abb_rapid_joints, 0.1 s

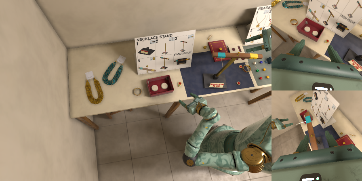R joints 110 35 -37 95 130 -125 -121, 565 -163 1228, 53 51 -68, 68 -73 -1, 56. L joints 68 48 -32 129 83 -115 -98, 577 238 1013, 78 -11 -62, -14 -99 0, 79. Torso joints 206. Base. Camera 521 698 2109, 26 -21 -94, -64 -77 0
T_ROB_R: MoveAbsJ [109.8,35.4,-37.1,94.7,129.7,-124.7,-120.7], vmax, fine, tool0;
T_ROB_R: g_MoveTo 55.7;
T_ROB_L: MoveAbsJ [67.9,47.9,-31.8,129.0,82.8,-114.6,-98.2], vmax, fine, tool0;
T_ROB_L: g_MoveTo 78.6;
Set_torso [205.6];
Set_base [0.0,0.0,0.0];

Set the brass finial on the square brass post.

T_ROB_R: MoveAbsJ [110.7,38.6,-40.3,90.6,127.7,-128.4,-117.5], vmax, fine, tool0;
T_ROB_L: MoveAbsJ [67.7,47.9,-31.8,129.0,82.7,-114.4,-98.4], vmax, fine, tool0;
